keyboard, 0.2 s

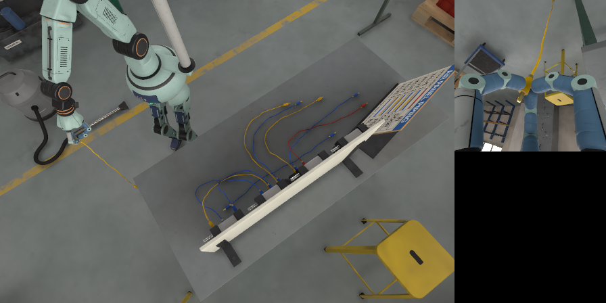R -720 988 462, -18 91 -37, 91 1 -42, 10, tips 0 -16 132, 9 5 130, -11 7 133. Base. Camera 2083, -8 93 36, 100 8 0

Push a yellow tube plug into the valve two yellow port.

> x10
